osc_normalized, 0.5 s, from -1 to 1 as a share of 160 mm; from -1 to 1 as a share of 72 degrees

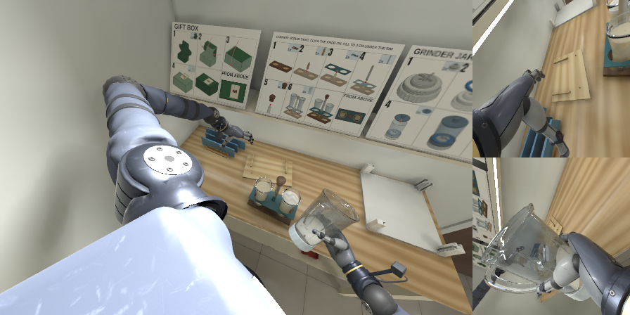R 433 49 201, -24 96 16, 79 28 -54, 96, tips 14 -9 123, 20 111 121, 3 106 125, -13 105 122, -29 105 102. L 419 531 186, 0 0 -100, -92 40 0, 96, tips 15 36 106, 21 -130 107, 4 -131 108, -13 -131 105, -31 -124 85. Base. Head 55 50. Camera 95 63 775, 37 53 -77, 82 -57 0

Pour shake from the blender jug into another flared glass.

[0.419, -0.016, -0.077, -0.072, -0.170, -0.124, -0.83, 0.000, 0.000, 0.000, 0.000, 0.000, 0.000, 0.000, 0.000, 0.000, 0.000, 0.000, 0.000, 0.000, 0.000, 0.000, 0.000, 0.000, 0.000, 0.000, 0.000, 0.000, -1.00, 0.000, 0.000, 0.000, 0.000, 0.000, 0.000, 0.000, 0.000, 0.000, 0.000, 0.000, 0.000, 0.000, 0.000, 0.000, 0.000, 0.000, 0.000, 0.000, 0.000]
